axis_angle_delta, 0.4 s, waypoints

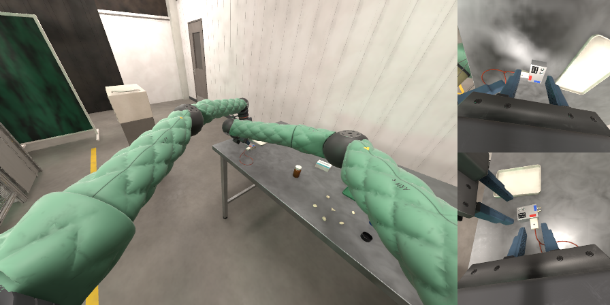R 998 153 83, 61 -32 -72, -46 -89 0, 31. L 1081 166 80, -13 -20 -97, 85 -52 0, 51. Camera 156 26 568, 80 23 -56, 27 -96 0

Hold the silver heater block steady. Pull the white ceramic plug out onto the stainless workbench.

right position: 0.8 -0.3 -1.5; rotation: -0.24 -0.83 -0.49 2.5
left position: 0.1 -0.4 -1.5; rotation: -0.25 -0.01 0.97 2.5
